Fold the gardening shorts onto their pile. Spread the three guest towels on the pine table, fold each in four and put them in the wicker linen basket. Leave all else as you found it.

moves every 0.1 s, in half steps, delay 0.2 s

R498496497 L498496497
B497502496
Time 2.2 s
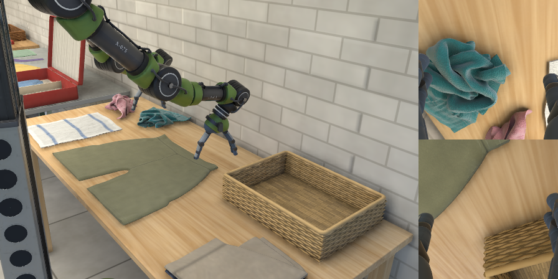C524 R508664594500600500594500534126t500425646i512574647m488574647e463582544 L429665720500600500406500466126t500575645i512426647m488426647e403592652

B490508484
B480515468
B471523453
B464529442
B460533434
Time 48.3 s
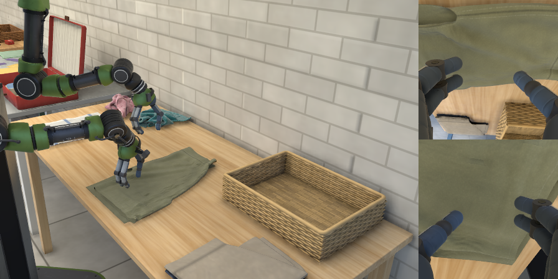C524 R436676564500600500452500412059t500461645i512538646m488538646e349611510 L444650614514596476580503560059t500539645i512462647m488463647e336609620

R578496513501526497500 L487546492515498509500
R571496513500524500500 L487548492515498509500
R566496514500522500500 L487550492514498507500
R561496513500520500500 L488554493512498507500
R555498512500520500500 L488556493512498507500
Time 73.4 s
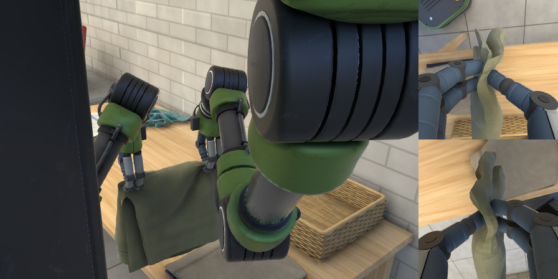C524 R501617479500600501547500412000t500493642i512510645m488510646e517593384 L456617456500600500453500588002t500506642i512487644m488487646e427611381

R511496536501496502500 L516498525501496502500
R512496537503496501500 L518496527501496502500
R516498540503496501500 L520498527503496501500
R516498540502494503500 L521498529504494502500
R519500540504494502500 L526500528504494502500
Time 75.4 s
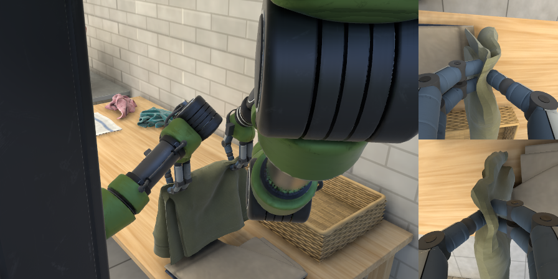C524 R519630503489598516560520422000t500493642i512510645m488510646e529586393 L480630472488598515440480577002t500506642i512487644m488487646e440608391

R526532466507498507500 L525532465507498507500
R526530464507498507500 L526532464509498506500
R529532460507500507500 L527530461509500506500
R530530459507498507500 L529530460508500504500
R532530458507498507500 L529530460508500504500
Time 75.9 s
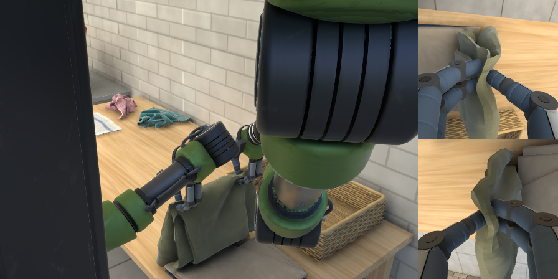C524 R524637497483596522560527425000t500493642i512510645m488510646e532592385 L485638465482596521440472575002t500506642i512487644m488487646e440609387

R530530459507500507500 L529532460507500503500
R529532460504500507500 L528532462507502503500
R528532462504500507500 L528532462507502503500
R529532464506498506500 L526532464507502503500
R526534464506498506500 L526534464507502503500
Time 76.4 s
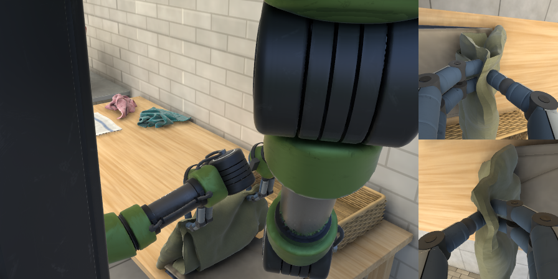C524 R530644490478594526559534426000t500493642i512510645m488510646e534597378 L491644458479594526441467574002t500506642i512487644m488487646e440609385

R526534464506498506500 L525534465508502502500
R526534464505500508500 L525534462508502502500
R527532465505500508500 L524532463508502502500
R526532466505498508500 L525532465508502502500
R526534466504498507500 L525534465508502502500
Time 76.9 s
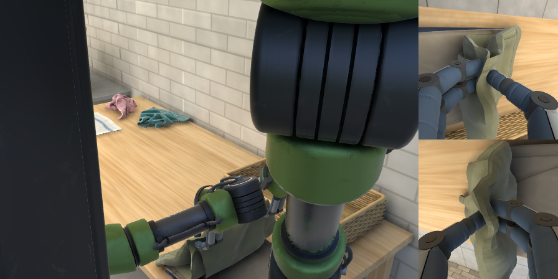C524 R537653482473592530558540429000t500493642i512510645m488510646e536601369 L497653450478592532443461572002t500506642i512487644m488487646e441609382

R526534466503498508500 L525534465508502502500
R525536465503498508500 L525534465508502502500
R525534465504498507500 L523534466508502502500
R525534465504498507500 L523536466507502503500
R524534467504498507500 L523536466507502503500
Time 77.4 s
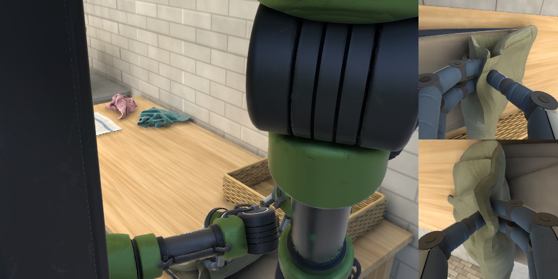C524 R542661475467589532556545431000t500493642i512509645m488510646e538603365 L502660443477589538445455570002t500506643i512487644m488487646e444608381

R524534467 L525534465
R524534467505500504500 L523534466507500503500
R524534467 L522534469505500504500
R522532469504500502500 L521532470505500504500
R519530471504500502500 L520530472503498505500
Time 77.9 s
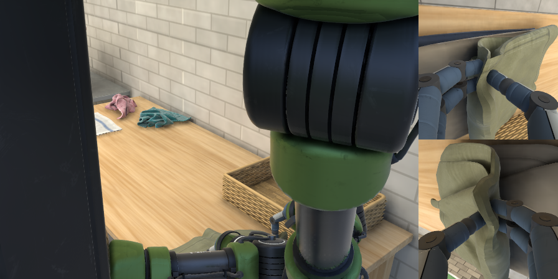C524 R547668468464587534555550433000t500493642i512509645m488510646e540603363 L508668436475587543446451569002t500506643i512487644m488487646e451607380

R519528474504500502500 L519528474503498505500
R515526476504500502500 L518526476503498505500
R515524478506500501500 L515524476
R513520480 L515522478502500503500
R513518480504500499500 L511518481501500504500
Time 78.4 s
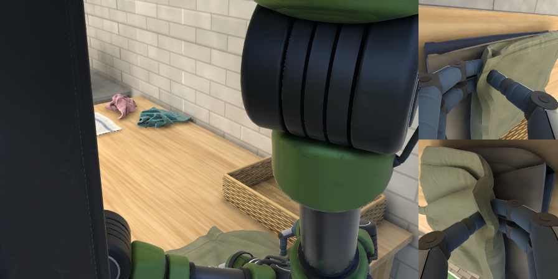C524 R552675463462585537554553434000t500493642i512509645m488509646e542603361 L512675431471584545448447567002t500506643i512487644m488487646e460603380

R510516482503500498500 L511516483
R509514485503500498500 L509514485499500503500
R507512486503500498500 L507512486
R507510488 L504510488498500501500
R503506491502502499500
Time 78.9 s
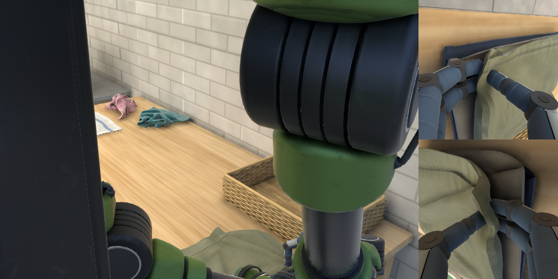C524 R554680459462584539554554436000t500493642i512509645m488509646e543603360 L515680428469583546449445566002t500506643i512487644m488487646e468599380

hold
R498498497 L498498497
hold
hold
hold
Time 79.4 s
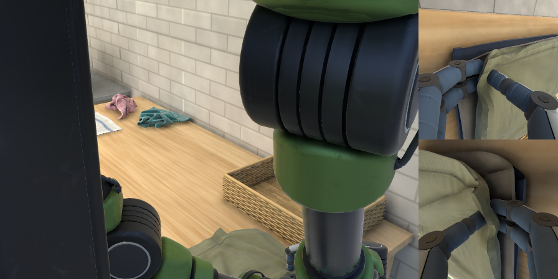C524 R555681458463584540554555436000t500493642i512509645m488509646e543604360 L516681426468583545450445567002t500506643i512487644m488487646e469598380

R499494498t500517491i500485493m500483492 Lt500482490i500513495m500517492
R501492497t500505497i500496497m500495496 L498492497t500495497i500504499m500507497
R499488496t500488502i500510501m500509500 L498490497t500513502i500493502m500494500
R499486496t500481503i500515501m500515501 L499488496t500520503i500488503m500488501
R499484496t500480503i500516502m500516501 L499486496t500521503i500487502m500487501
R499484496t500488502i500510501m500511501 L499486496i500492501
R499486496t500496500i500504500m500504500 L498488497t500504500i500497500m500496500
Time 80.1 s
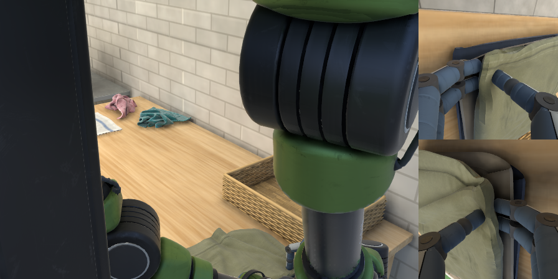C524 R556680458463584540554555436021t500480645i512519646m488519646e543604359 L516680426468583545450445567022t500520645i512480646m488480646e469599379

R498488497 L498490497t500499500m500499500
Rt500501500
hold
L497494499
hold
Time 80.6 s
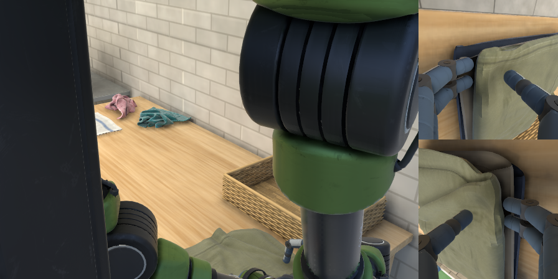C524 R556678457463584540554555436035t500473645i512525646m488526646e542605358 L516679425468584545450445567035t500526646i512475647m488474647e468599379

hold
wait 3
R496494501 L493498500
hold
hold
hold
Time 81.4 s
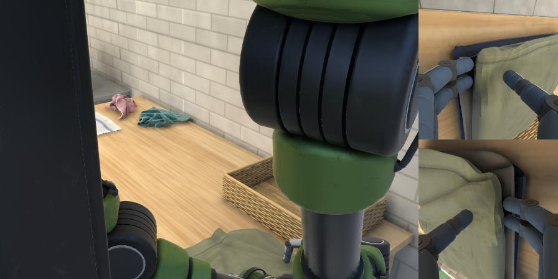C524 R556678457463584540554555436035t500474645i512525646m488526646e542605358 L516679426468583545450445567034t500526646i512475647m488474647e467600379

hold
R502490492498498501500 L501488494504508495500
R506482487496496505500 L507480488505514489500
R512468482493494507500 L508468480507520481500
R513458480491494508500 L510456479505522475500
R512450482487496506500 L507450481499522472500
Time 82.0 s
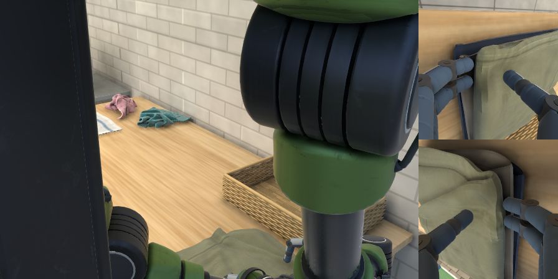C524 R557676456460584538554555436035t500474645i512525646m488526646e543605357 L517677424475584549451446569034t500526646i512475647m488474647e461603377

R506450487486500504500 L504446488491520472500
R501446494486504500500 L499444496482518476500
R496446498485506495500 L497442502475514480500
R491444501485510488500 L496440508469510489500
R487442502485512484500 L494440509468508499500
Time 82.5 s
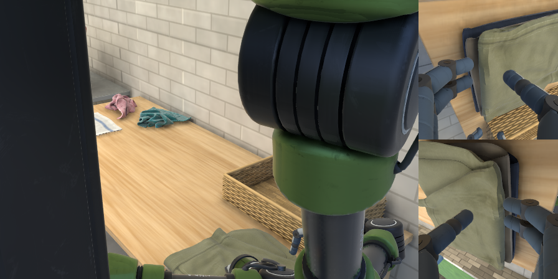C524 R559666454459586530552549431035t500474645i512525646m488526646e542605356 L519666422498590543453461579034t500526646i512475647m488474647e443609376

R482440505485514481500 L493440512471506507500
R481440510486514478500 L490442514475504514500
R481448510488512482500 L489450517480504513500
R483458511488510486500 L489460517483504511500
R487474506492506491500 L490474511
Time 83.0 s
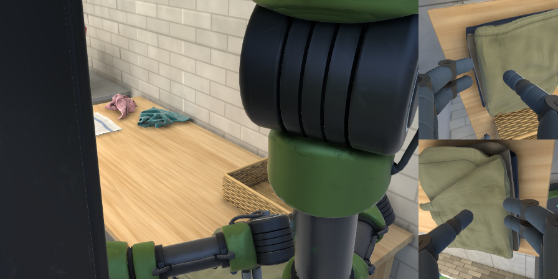C524 R556655455473594523551534421035t500474645i512525646m488526646e537607353 L518655424496597524457476587034t500526646i512475647m488474647e443609378

hold
hold
L496496498500500500500
R499496498
hold
B500502499
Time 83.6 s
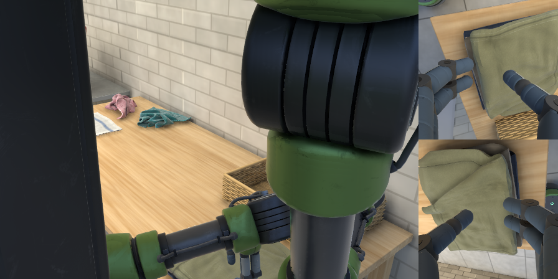C524 R555652456478595521550529419035t500474645i512525646m488526646e536607353 L517652426493598520459479589034t500526646i512475647m488474647e444609379

B501508496
L497498499 B503516491
B505525485
B506534480
B507542476
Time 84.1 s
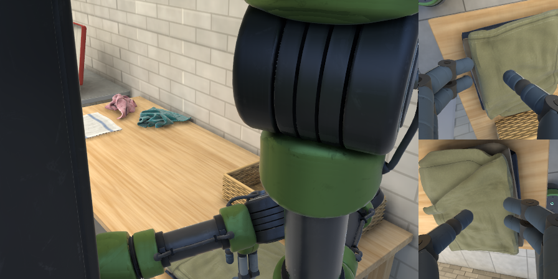C524 R554652456478595521549530418035t500474645i512525646m488526646e534607354 L515652427494598520461479590034t500526646i512475647m488474647e442609381

B508548473
B510554469
B511559466
B512563463
B513566461
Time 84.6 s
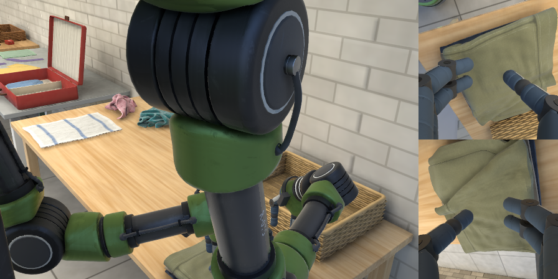C524 R543652462480595523539530413035t500474645i512525646m488526646e511607364 L502652438496598521471479593034t500526646i512475647m488474647e423609401

B513568460
B513569460
B513570459
B514569460
B513566461
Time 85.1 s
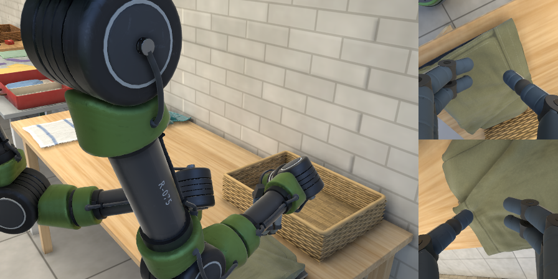C524 R532652472484595526526529408035t500474645i512525646m488526646e485607379 L487652454499598521486479597034t500526646i512475647m488474647e404609429

B512563463
B511559465
B510554469
B509547473
B507541476
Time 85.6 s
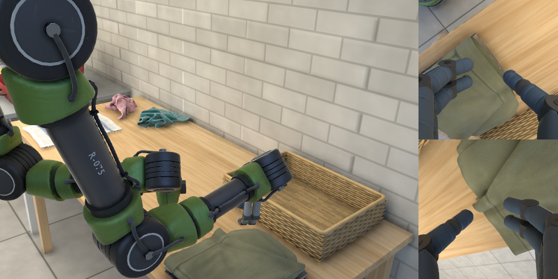C524 R523652482488595528513529405035t500474645i512525646m488526646e464607396 L476652470502598521499479598034t500526646i512475647m488474647e390609456

B506533480
B504525485
B503516491
B501508496
B501504499
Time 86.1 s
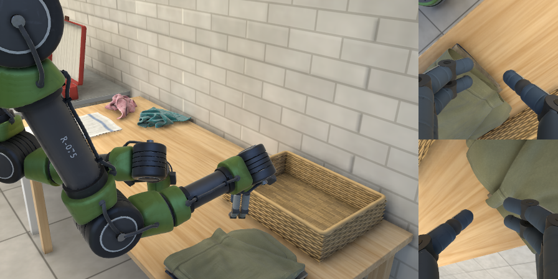C524 R519652487490595528507529405035t500474645i512525646m488526646e456607404 L471652478504598520505480598034t500526646i512475647m488474647e385609469

B502505500
B505510500
B508516500
B510521499
L496498508 B512526499
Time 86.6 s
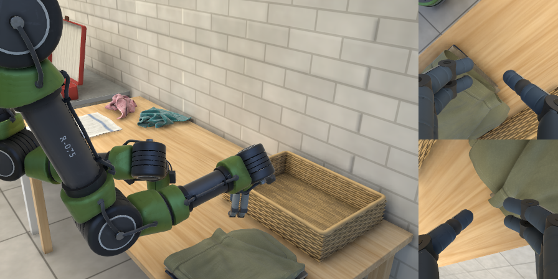C524 R518652490490595529506530405035t500474645i512525646m488526646e454607410 L471652482503598521505479598034t500526646i512475647m488474647e384609475

B514530500
B516535500
B518538499
B521542499
B522546499
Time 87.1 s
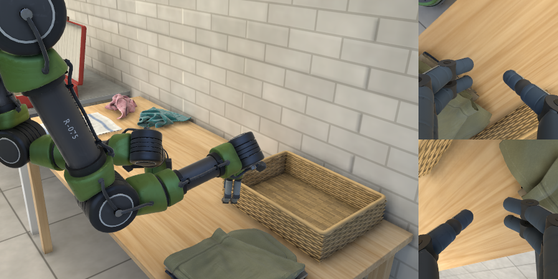C524 R514652507490595529506529405035t500474645i512525646m488526646e450607423 L467652498503598521506479598034t500526646i512475647m488474647e381609489

B524550499
B525553499
B527556500
B528559500
B529562499
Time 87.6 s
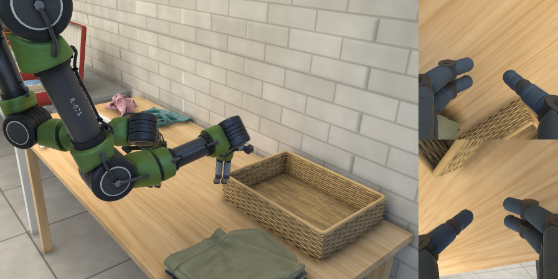C524 R508652538490595529506529405035t500474645i512525646m488526646e443607457 L460652530504598521506479598034t500526646i512475647m488474647e373609523

B530563499
B531565499
B532566499
B532567499
B532567499
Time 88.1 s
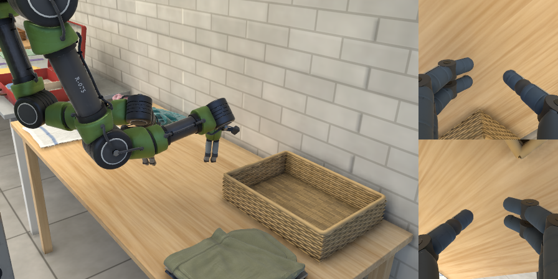C524 R500652575490595529506529405035t500474645i512525646m488526646e435607494 L452652567504598521506479598034t500526646i512475647m488474647e365609560

B532568499
B533568499
B532567499
B532566499
B531565499
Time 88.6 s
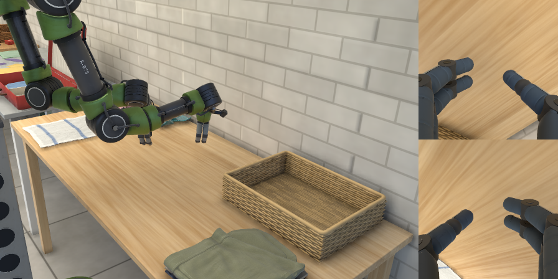C524 R491652614490595529505529405035t500474645i512525646m488526646e426607533 L443652606504598520507479598034t500526646i512475647m488474647e357609600

B530563499
R497496499 B529561499
B528558499
B527556499
B525553499
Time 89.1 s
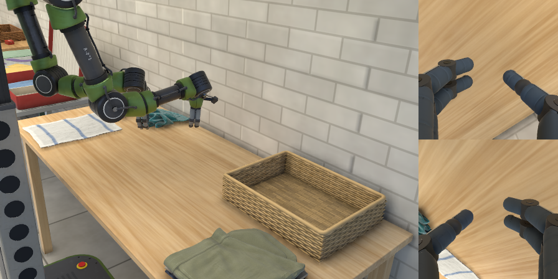C524 R484652650490595529505529405035t500474645i512525646m488526646e418607569 L436652642504598520507479598034t500526646i512475647m488474647e350609636

B524550499
B522546500
B520542500
B518538499
B516534499
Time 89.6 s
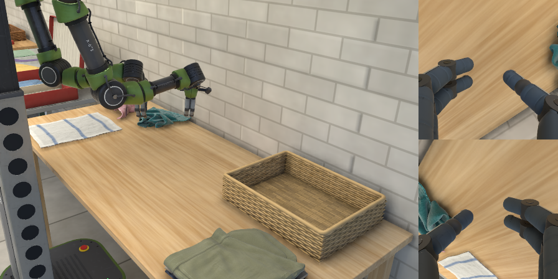C524 R478652679490595529505529404035t500474645i512525646m488526646e412607597 L430652671504598520507479598034t500526646i512475647m488474647e344609664

B514529500
B512524500
B510520500
B507516499
B504510500
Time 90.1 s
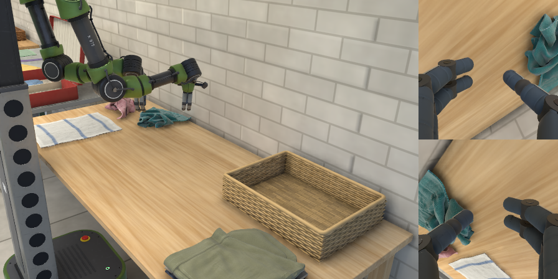C524 R475652695490595529504529404035t500474645i512525646m488526646e409607614 L427652687504598520507479598034t500526646i512475647m488474647e341609681

B502505500
hold
hold
hold
hold
